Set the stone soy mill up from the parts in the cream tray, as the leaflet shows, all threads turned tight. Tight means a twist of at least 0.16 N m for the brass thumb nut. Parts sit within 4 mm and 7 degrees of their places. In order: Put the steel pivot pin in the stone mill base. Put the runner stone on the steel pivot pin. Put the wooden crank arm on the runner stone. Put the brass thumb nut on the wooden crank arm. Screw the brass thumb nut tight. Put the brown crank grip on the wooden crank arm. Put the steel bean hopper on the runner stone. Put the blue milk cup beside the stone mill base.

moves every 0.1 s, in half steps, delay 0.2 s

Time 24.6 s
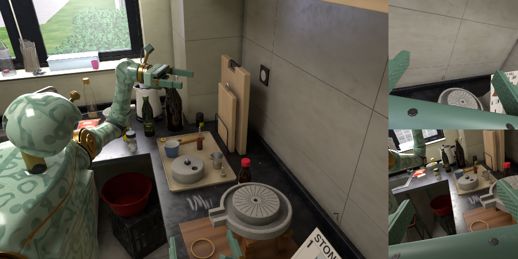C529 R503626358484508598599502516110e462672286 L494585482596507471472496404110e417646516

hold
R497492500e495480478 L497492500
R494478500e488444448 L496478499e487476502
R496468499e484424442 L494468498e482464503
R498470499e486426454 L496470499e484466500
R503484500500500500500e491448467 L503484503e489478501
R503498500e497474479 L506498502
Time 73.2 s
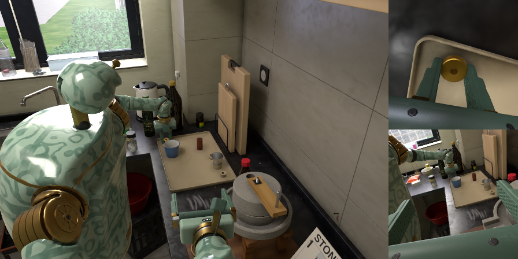C529 R503623388487508599599502513110e459657300 L460711592500600500596500530030e405634550

hold
hold
L500500500500500500490
hold
L499500502500500500508
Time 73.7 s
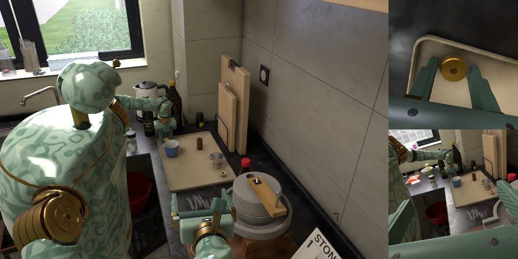C529 R503623388487508599599502513110e459657300 L460711592500600500596500530031e405634550

L496496505
L497494508
hold
hold
L500498500500500500461
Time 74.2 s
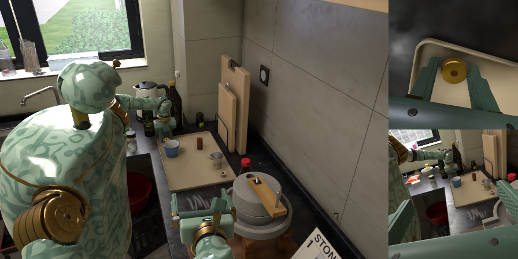C529 R503623388487508599599502513110e459657300 L460711593500600500596500530039e405634550

hold
hold
hold
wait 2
L504466491500504500500
L510432480500512500500
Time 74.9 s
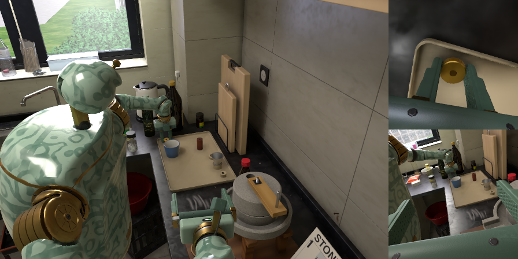C529 R503623388487508599599502513110e459657300 L460711593500600500596500530030e405633550

L517408461500522500500e476468499
L530398445497528500500e483472499
L536398432497532500500e490470503
Re500502500 L541402423499534502500e499468504
L543412417499532502500e508472506
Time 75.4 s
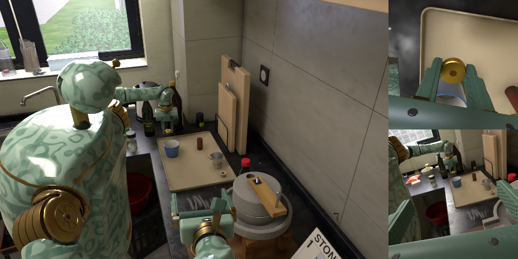C529 R503623388487508599599502513110e458657300 L466687581501600501600499508030e400625550

L549418409497532500500e518474509
L551426406497534500500e529480512
L552432402499534502500e542484514
L555438398500534500500
L555442394498534499500
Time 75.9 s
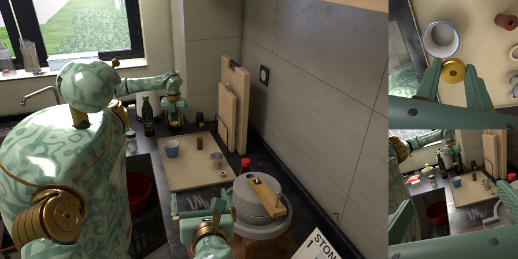C529 R503624388487508599599502513110e459658300 L478665556500600501597500477030e406619553

L555448391497534500500
L556454390497534500500
L559458389497534500500
L559462386500534500500
L558466384500532500500e620476488
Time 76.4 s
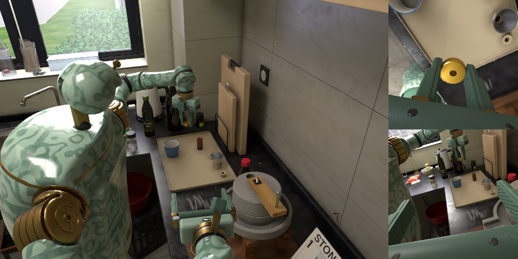C529 R503623388487508599599502513110e459658300 L493652527500600500585500447030e428614556

L559468386498532499500e618472477
L559472386498534499500e618468464
L558476384498534499500e616472453
L558480384498534499500e613472440
L560482382498534499500
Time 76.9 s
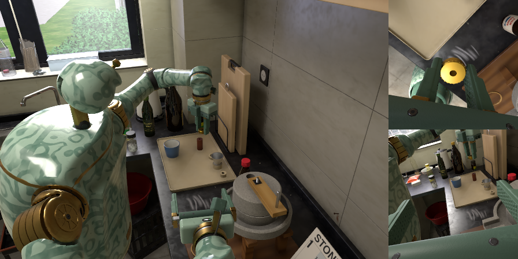C529 R503623388487508599599502513110e459657300 L509645496500600501564501424030e461607548

L560484385498532499500
L558488384500532497500
L558492384501534498500
L560494382500534500500
L560496385498534499500
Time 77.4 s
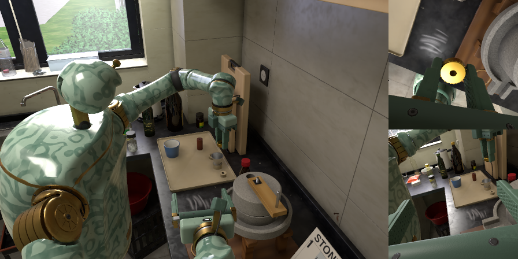C529 R503623388487508599599502513110e459657300 L524641464499600501537501407030e488600525

L560498385500534497500
L560500385501534496500
L555502391500532497500
L534502433498520496500
L510500477498506496500
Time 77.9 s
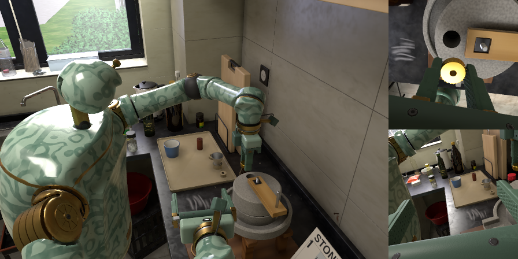C529 R503623388487508599599502513110e459657300 L540642432499600501507501400030e502597493

L500498500
hold
L501500498
L512502501
L520504503
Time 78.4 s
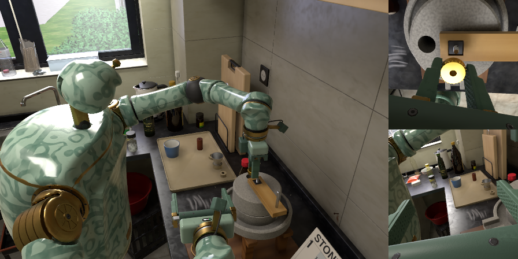C529 R503623388487508599599502513110e458657300 L542642429500600500504500400030e503597491

L518506503
L510508503
L504508501
L500508500
L497508500
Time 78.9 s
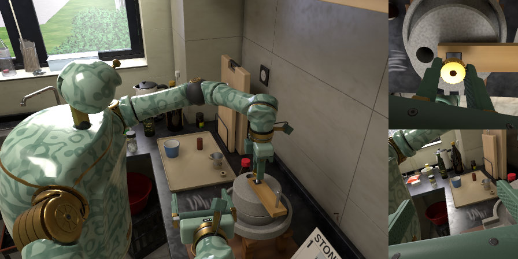C529 R503623388487508599599502513110e458657300 L545644430500600500504500400030e503598489

L496508499
L497508500
L499508502
hold
hold
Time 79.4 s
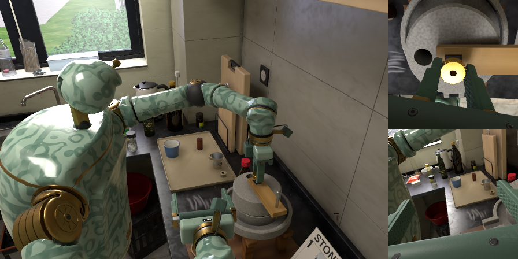C529 R503623388487508599599502513110e458657300 L545647430500600500504500400030e503600490

L497498500
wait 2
L497504500
L497510500500508500500
L499508502502546501500
L497502500503586502500
L497500500503604502500
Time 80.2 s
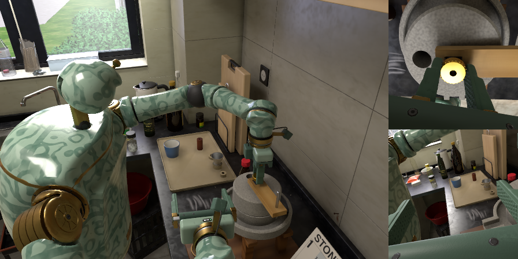C529 R503623388487508599599502513110e458657300 L545648430501600500497500400030e503600490

L497500500504608501500
L496500502504608501500
L498500503504606501500
L498500503503608500500e500496500
L498500503503608500500
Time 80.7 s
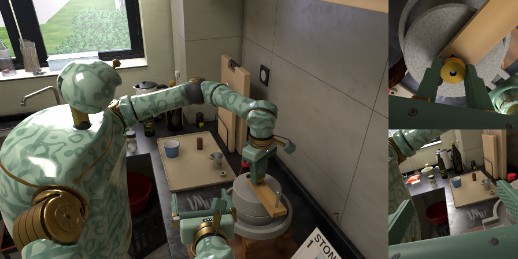C529 R503623388487508599599502513110e458657300 L545648429500600499415499448030e503596489

L498500503504606498500
L499500502504606498500
L499500502503608500500
L498500503503608500500
L498498503504608501500
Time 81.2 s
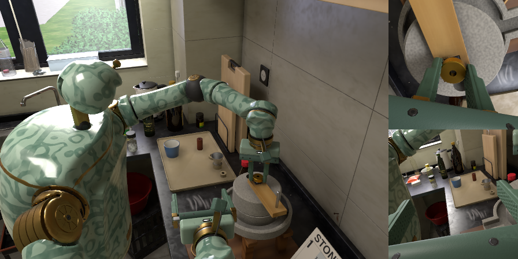C529 R503623388487508599599502513110e459657300 L545649429500600499411500546030e502594489

L498498503504606501500
L498498503503606500500
L498498503504600501500
L499498502504562501500
L499498502503520500500
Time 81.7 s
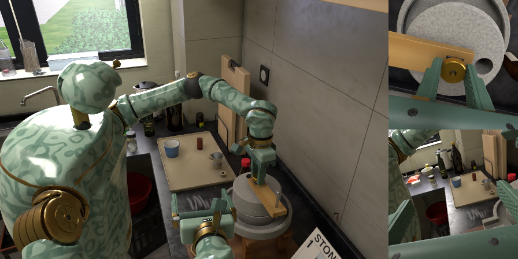C529 R503623388487508599599502513110e459657300 L545649430500600499493501600030e501591489

hold
hold
L499500502503500500514
hold
hold
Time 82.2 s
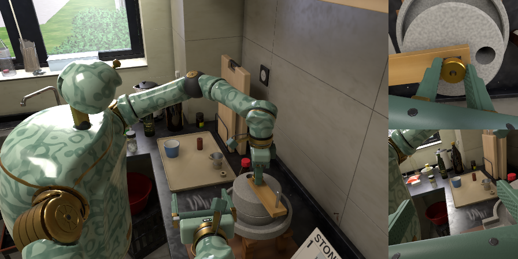C529 R503623388487508599599502513110e459657300 L545649430500600499511501599030e501591489

L499498502
L499498502500472500500
L500498500498426499500
L500498500498396499500
L500498500498388499500
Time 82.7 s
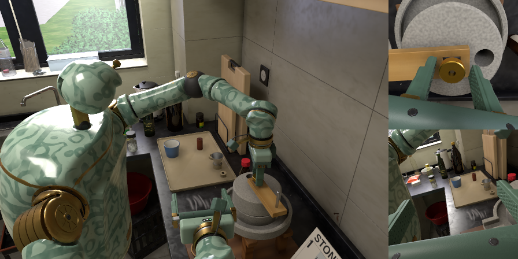C529 R503623388487508599599502513110e459657300 L545649430500600500484500599044e501591489

L498498499497384498500e505516504
L497500500497384498500
L499500502497384500500
L500500500498386499500
L498500499498386499500
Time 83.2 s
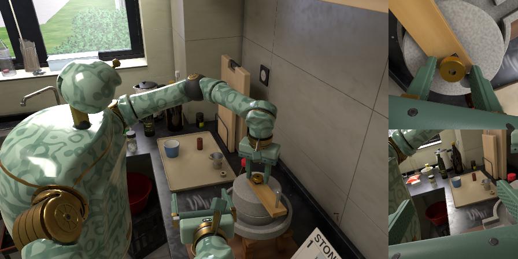C529 R503623388487508599599502513110e458657300 L545649430500600500405500530044e502594489

L497500500497386498500
L497498500497384498500
L499500502498386499500
L500500500497386500500
L498500499498384499500e503522502
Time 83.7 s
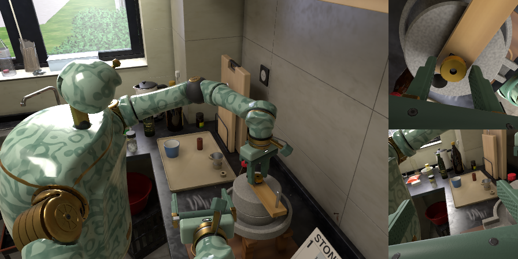C529 R503623388487508599599502513110e458657300 L545649430500600500430500429044e503597490

L498498499498384499500
L499500502498386499500
L499500502498386499500
L497500500498384499500
L498498499498384499500
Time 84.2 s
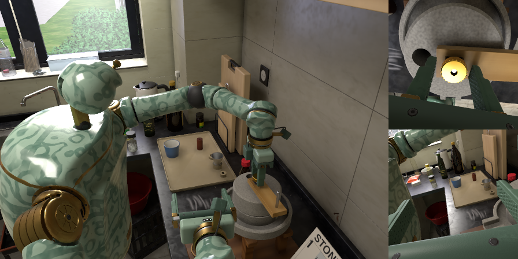C529 R503623388487508599599502513110e459657300 L545649430500600500533500405044e504602490

L498500499498386499500
L498500499498386499500
L498500499498386499500e502524497
L499500502498386499500
L499500502498386499500
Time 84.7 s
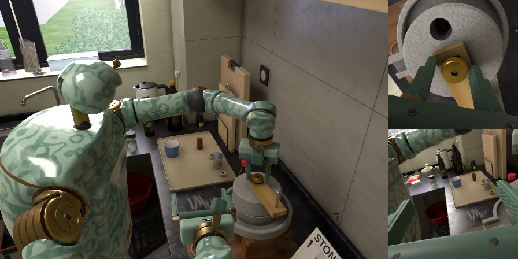C529 R503623388487508599599502513110e459657300 L545648430500600500599500487044e505607489

L498500499498386499500
L498500499498386499500
L499498502498410499500
L499500502500456500500
hold
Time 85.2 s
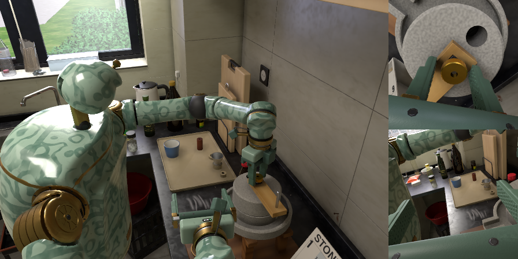C529 R503623388487508599599502513110e459657300 L545649430500600500562500578044e505612488

hold
hold
L500498500501502498460
L498498499501502498460
L497498500500500500461
hold
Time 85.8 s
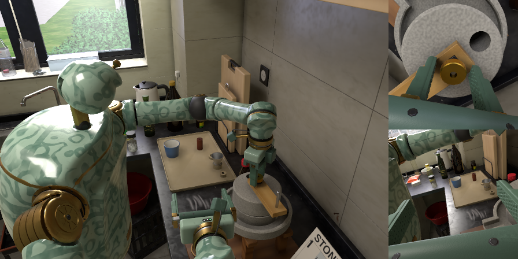C529 R503623388487508599599502513110e459657300 L545649430500600501559499581031e505612488

L497498500500526500500
L497498500500574500500
L498498499502606501500
L498498499503614502500
L497498500503616502500
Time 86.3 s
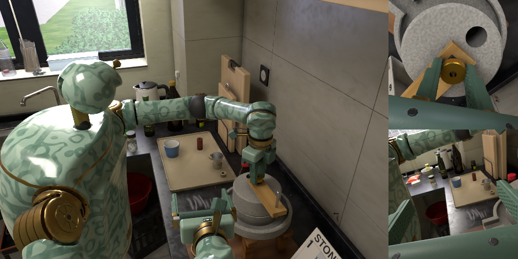C529 R503623388487508599599502513110e459657300 L545649430501600500584500555030e505610489

L497498500503616502500
L496498499503616502500
L496498499503616502500
L496498499503616502500
L496498499503616502500
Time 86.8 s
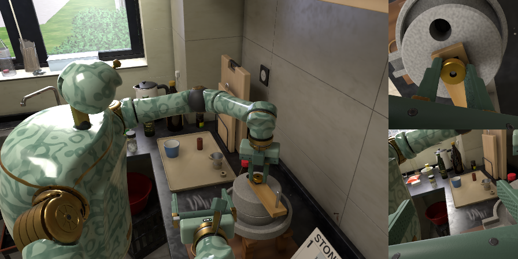C529 R503623388487508599599502513110e459657300 L545649430500600500586500449030e504604490

L496498499503616502500
L494496501503614502500
L494496501504616501500
L494496501504616501500
L496496502504616501500
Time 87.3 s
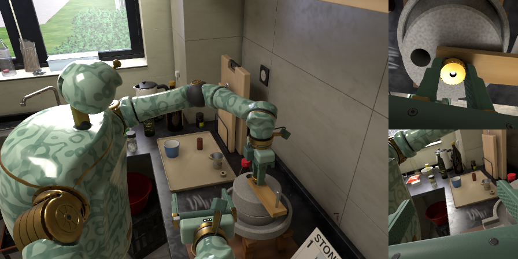C529 R503624388487508599599502513110e459657300 L545649430500600499493499400030e503599490

L496496502504616501500
L495496504504614501500
L496496505506614499500
L498496503506616499500
L498496503504616498500
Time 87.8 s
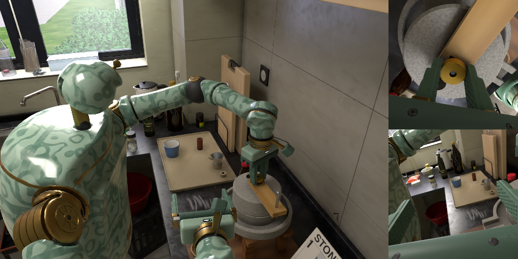C529 R503623388487508599599502513110e459657300 L545649429499600499408499462030e502595489

L498496503503616500500
L499496504504616498500e500492497
L499496504504614498500
L499496504503614500500
L499496504504614501500
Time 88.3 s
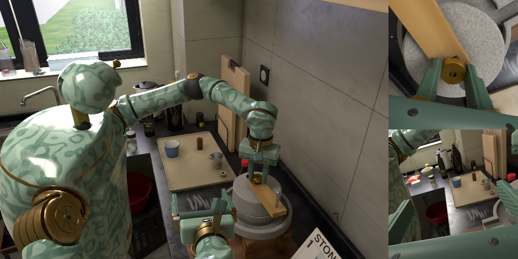C529 R503623388487508599599502513110e459657300 L545649429500600499425500566030e502592489

L500494503506616499500
L500494503504588498500
L500494503503542500500
hold
hold
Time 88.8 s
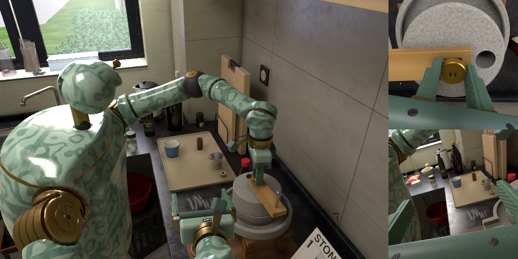C529 R503623388487508599599502513110e459657300 L545649430499600499509501600030e501591489

hold
L500494503501498498514
hold
hold
hold
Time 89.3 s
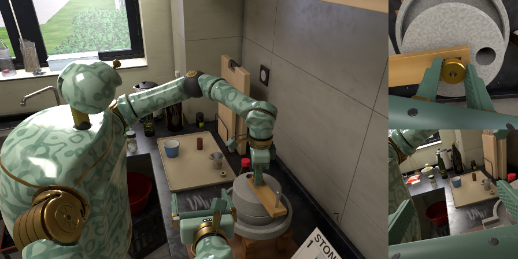C529 R503623388487508599599502513110e459657300 L545649430500600499511501599044e501590489

L500500500500474500500
L500500500500426500500
L497500500498396499500
L497500500498386499500
L500500500497386500500e503514502
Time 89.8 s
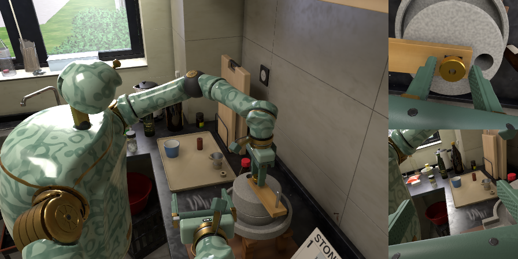C529 R503623388487508599599502513110e459657300 L545649430500600500464500593044e501591488

L500500500497384498500
L499498502497384498500
L497500500498384499500
L498500499498384499500
L498498499497384498500
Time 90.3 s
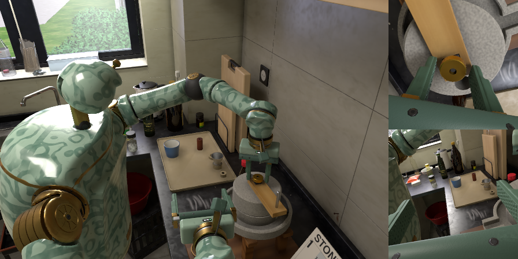C529 R503623388487508599599502513110e459657300 L545649430500600500400500509044e502594489

L499498502497386498500
L497500500497384500500e504518501
L498500499497386500500
L498500499498386499500
L499500502498384499500
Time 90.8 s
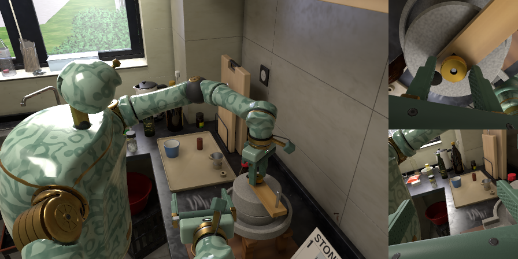C529 R503623388487508599599502513110e458657300 L545649430500600500447500415044e503597490

L499498502498386499500
L498500499498386499500
L498500499498386499500
L497500500498384499500e503524502
L499500502498384499500
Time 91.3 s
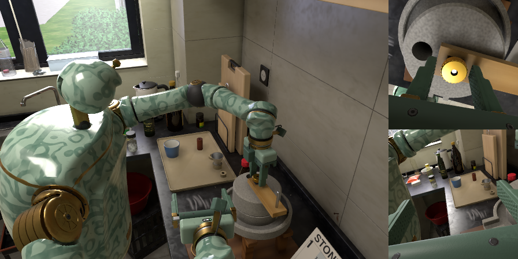C529 R503623388487508599599502513110e458657300 L545649430500600500552500415044e504601490

L500500500498384499500
L498498499498386499500
L498498499498386499500
L497500500498384499500
L497500500498384499500
